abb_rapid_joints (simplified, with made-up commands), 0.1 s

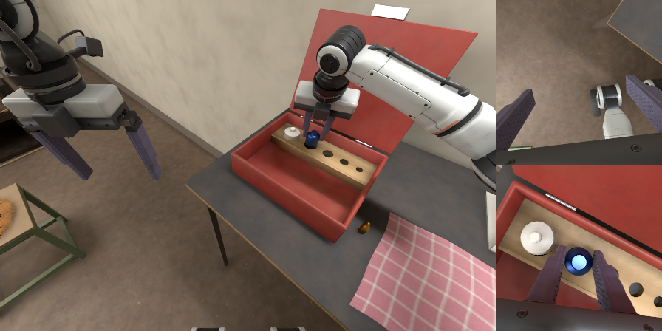R joints 78 29 -68 84 58 -99 70, 603 -193 79, 31 -13 -94, -38 -93 0, 37. L joints 119 56 -104 114 -72 93 -124, 400 251 148, 0 0 -100, 0 -100 0, 128. Torso joints 276. Head 0 48. Camera 149 0 443, 67 0 -74, 0 -100 0
T_ROB_R: MoveAbsJ [78.2,29.1,-68.1,84.2,58.4,-98.5,69.8], v10, fine, tool0;
T_ROB_R: g_MoveTo 37.1;
T_ROB_L: MoveAbsJ [118.7,56.3,-104.3,114.0,-71.7,92.8,-123.9], v10, fine, tool0;
T_ROB_L: g_MoveTo 128.0;
Set_torso [275.7];
Set_head [-0.1,47.9];

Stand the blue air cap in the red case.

T_ROB_R: MoveAbsJ [77.3,29.1,-68.3,84.1,57.8,-97.6,69.8], v60, fine, tool0;
T_ROB_R: g_MoveTo 35.0;
